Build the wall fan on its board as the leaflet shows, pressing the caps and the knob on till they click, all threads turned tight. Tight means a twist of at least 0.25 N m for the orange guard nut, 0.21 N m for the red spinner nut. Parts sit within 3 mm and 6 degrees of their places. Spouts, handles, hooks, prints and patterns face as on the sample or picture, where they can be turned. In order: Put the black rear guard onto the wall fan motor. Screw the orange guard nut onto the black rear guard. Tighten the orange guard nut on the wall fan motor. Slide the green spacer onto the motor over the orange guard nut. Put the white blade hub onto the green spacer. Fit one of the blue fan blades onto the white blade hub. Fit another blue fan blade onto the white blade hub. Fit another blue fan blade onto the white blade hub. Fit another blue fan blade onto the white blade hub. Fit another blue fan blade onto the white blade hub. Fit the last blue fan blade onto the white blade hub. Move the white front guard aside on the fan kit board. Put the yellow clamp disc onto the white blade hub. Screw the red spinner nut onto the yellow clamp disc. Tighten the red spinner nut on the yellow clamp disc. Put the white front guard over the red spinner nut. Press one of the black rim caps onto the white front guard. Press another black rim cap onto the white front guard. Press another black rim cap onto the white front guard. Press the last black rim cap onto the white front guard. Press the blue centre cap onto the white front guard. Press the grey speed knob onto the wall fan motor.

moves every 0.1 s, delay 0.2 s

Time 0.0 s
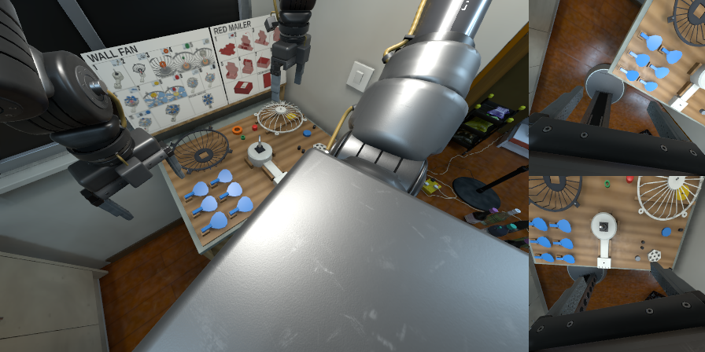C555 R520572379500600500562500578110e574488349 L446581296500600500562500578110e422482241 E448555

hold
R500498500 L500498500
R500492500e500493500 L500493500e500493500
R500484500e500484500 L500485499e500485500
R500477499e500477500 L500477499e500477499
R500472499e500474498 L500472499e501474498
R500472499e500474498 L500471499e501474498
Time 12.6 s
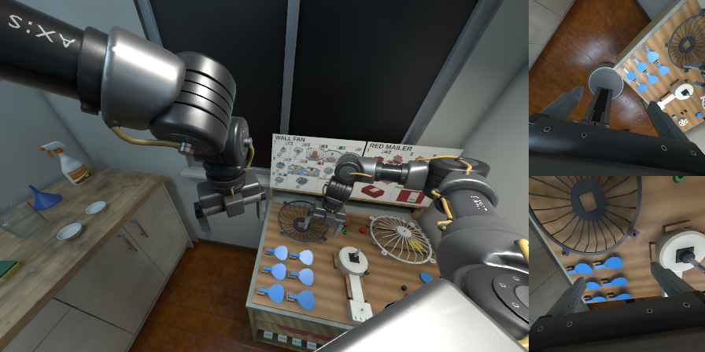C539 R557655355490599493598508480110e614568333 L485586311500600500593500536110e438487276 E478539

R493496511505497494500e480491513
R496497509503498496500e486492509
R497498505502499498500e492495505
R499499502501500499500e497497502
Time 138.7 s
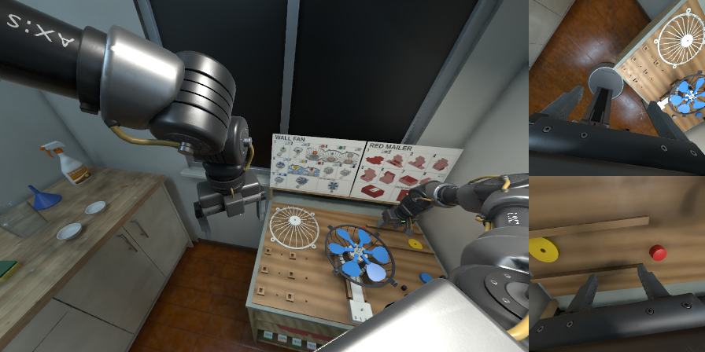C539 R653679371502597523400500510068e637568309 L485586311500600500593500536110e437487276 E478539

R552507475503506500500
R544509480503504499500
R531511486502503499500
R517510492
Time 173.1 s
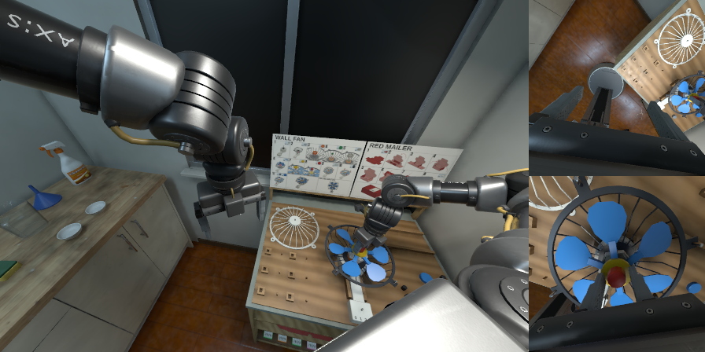C539 R594660336500600500580500560040e639562309 L485586311500600500593500536110e437487276 E478539

R500500499500440499500e500497502
R500500499500440499500
R500500500500440500500
R500500500500441500500
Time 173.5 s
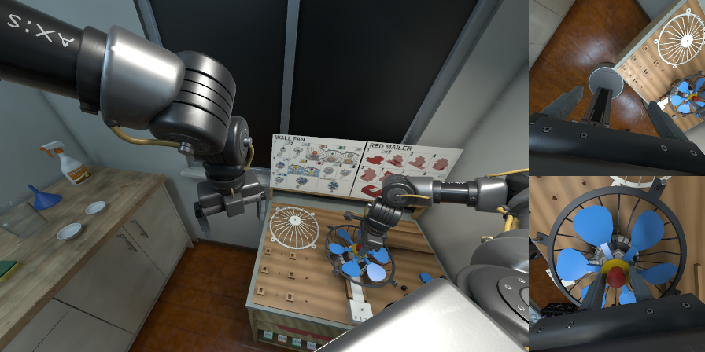C539 R594661336500600500513500599040e639561309 L485586311500600500593500536110e437487276 E478539

R500500500500441500500
R500499499500440500500
R500499499500440500500
R500499500500440500500
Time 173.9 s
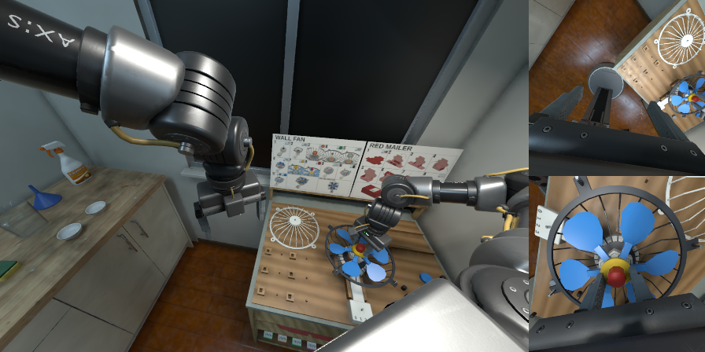C539 R594661336500600500438500579040e639561309 L485586311500600500593500536110e437488276 E478539

R500500500500441500500e500496502
R500500500500440500500
R499500500500440500500
R500500499500440500500
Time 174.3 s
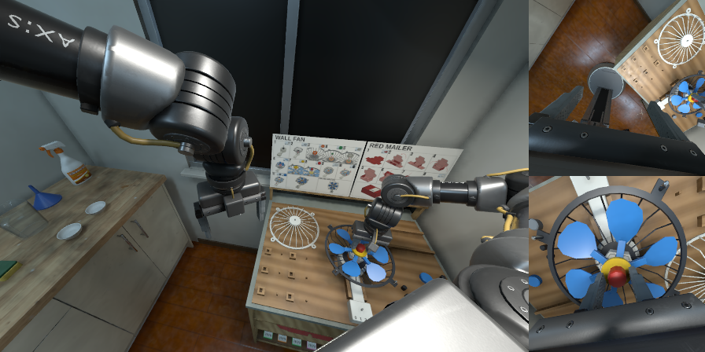C539 R594660336500600500401500511040e639560309 L485586311500600500593500536110e437487276 E478539

R500500500500441500500
R500500500500441500500
R499500500500441500500
R499499500500440500500
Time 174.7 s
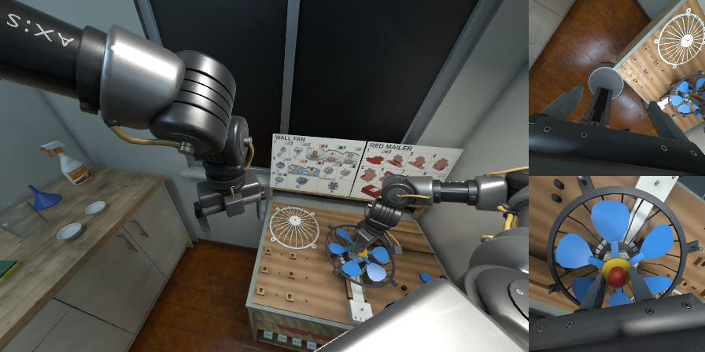C539 R594660336500600500423500436040e639561309 L485586311500600500593500536110e437487276 E478539

R500499500500440500500
R500500499500440500500
R500500499500442500500e500497501
R500500500500449500500
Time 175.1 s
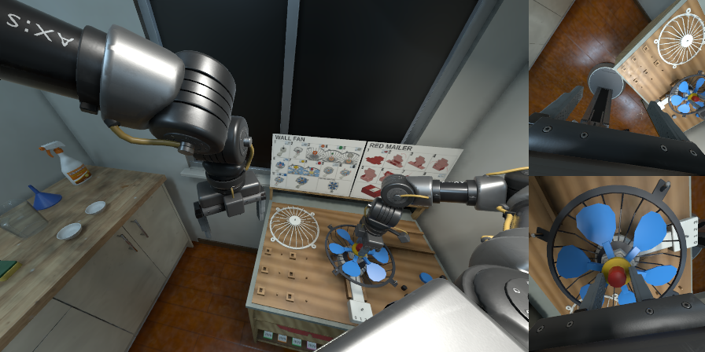C539 R594660336500600500492500400040e639561309 L485586311500600500593500536110e437487276 E478539

R500499501500460500500
R500500500500476500500
R500500500500490500500
hold
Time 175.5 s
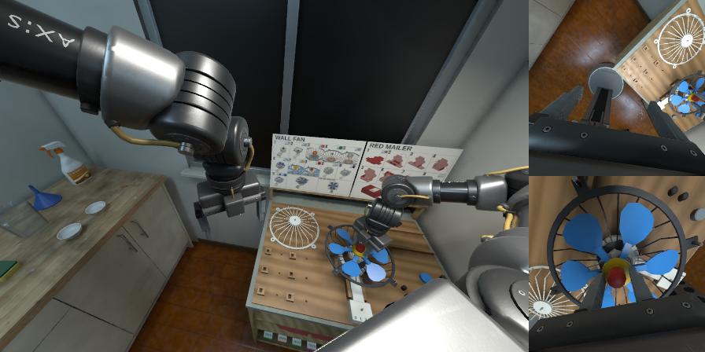C539 R594660336500600500552500414040e639560309 L485586311500600500593500536110e437488276 E478539

hold
R500500499500500500460
hold
hold
R499499500
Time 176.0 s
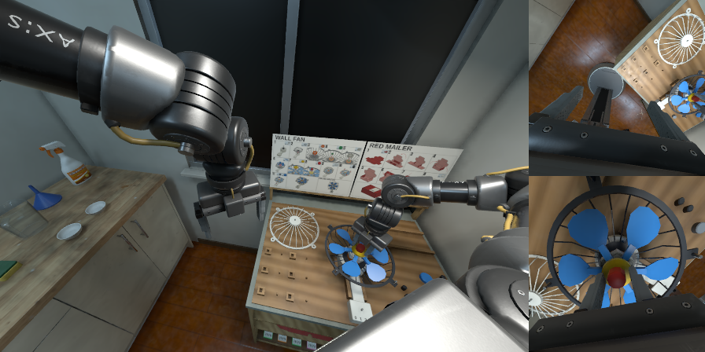C539 R594661336500600500556500417040e639560309 L485586311500600500593500536110e437488276 E478539

hold
hold
R500499499500503500500
R500499499500514500500
R500499499500527500500
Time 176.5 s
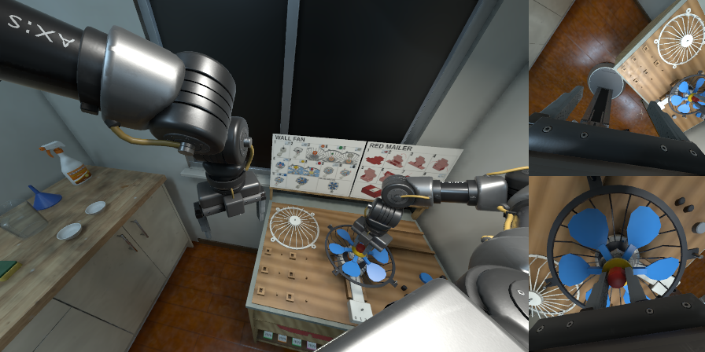C539 R594661336500600500556500417029e639560309 L485586311500600500593500536110e437488276 E478539

R500499499500542500500
R500499499500553500500
R500499500500559500500
R500499500500560500500
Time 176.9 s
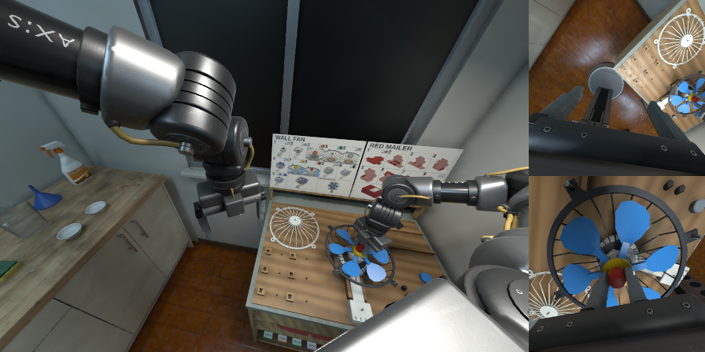C539 R594661336500600500518500402029e639561309 L485586311500600500593500536110e437488276 E478539

R500499500500561500500
R500499500500561500500
R500499500500559500500e499498502
R500499500500560500500
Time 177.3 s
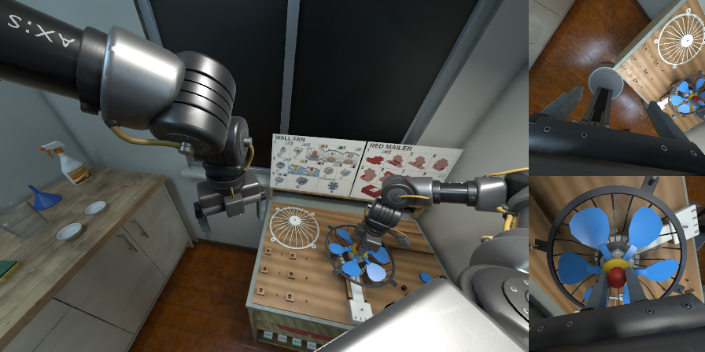C539 R594661336500600500442500419029e639561309 L485586311500600500593500536110e437488276 E478539

R500499500500560500500
R500499500500561500500
R500499500500560500500
R500499500500559500500
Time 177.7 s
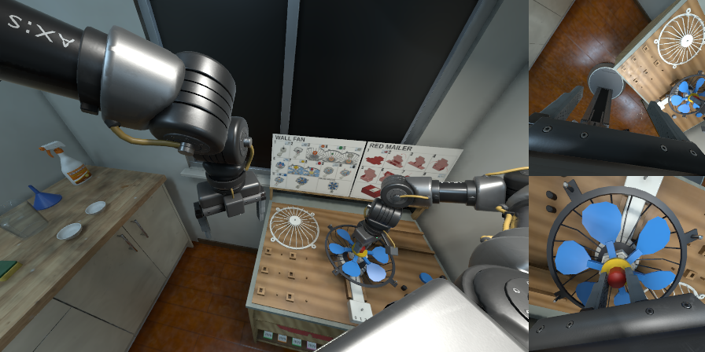C539 R594661336500600500401500486029e639561309 L485586311500600500593500536110e437488276 E478539

R500499500500560500500
R501499500501561500500
R501500500501561500500e500497501
R501500500501560500500
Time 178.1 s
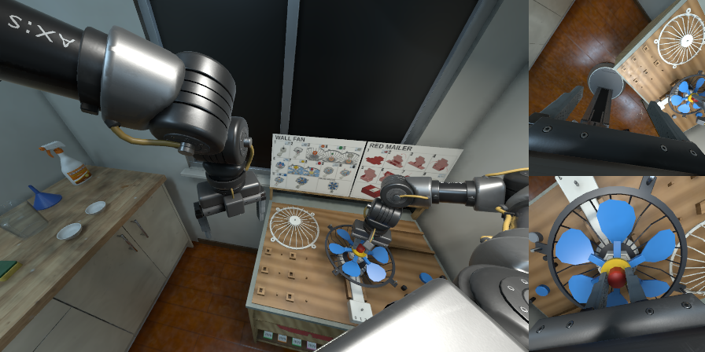C539 R594661336500600500421500561029e639562309 L485586311500600500593500536110e437488276 E478539

R501500500500560500500
R501500500500560500500
R501500500501560500500
R501500500501560500500
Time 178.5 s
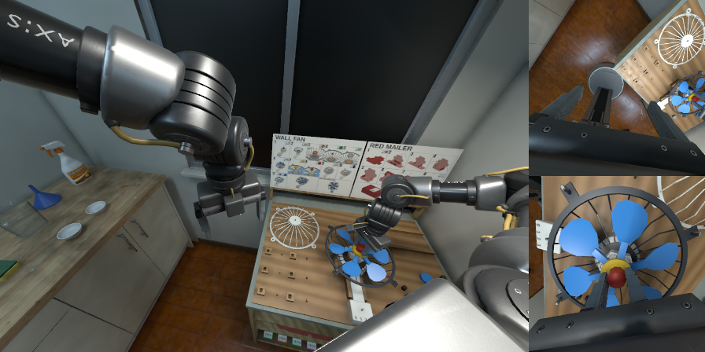C539 R594661336500600499488500599029e639561309 L485586311500600500593500536110e438487276 E478539

R501500500500560500500
R501500500500560500500
R501500499500561499500
R501500499500561499500
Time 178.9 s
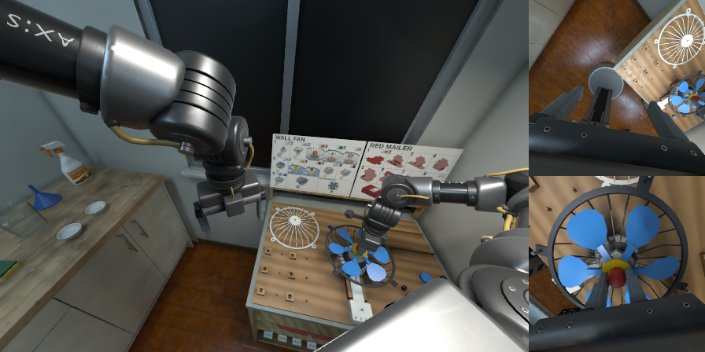C539 R594661336500600500563501578029e639562309 L485586311500600500593500536110e438487276 E478539

R501500499500560499500e500499501
R501500499500558499500
R501500499500551499500
R500500499500541499500
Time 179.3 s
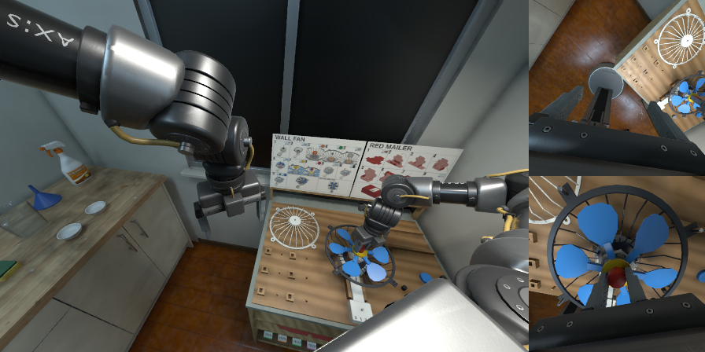C539 R594661336500600500600500508029e639562308 L485586311500600500593500536110e437487276 E478539

R500500499500524500500
hold
hold
hold
